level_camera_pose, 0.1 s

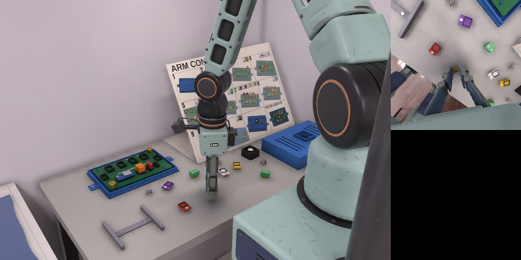R 34 567 800, 0 100 1, -6 -1 100, 20. Base. Camera 598, -1 45 89, 100 1 0
R508642450500600501494499600020 B500500500

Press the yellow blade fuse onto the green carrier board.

R508642450500600501494499600000
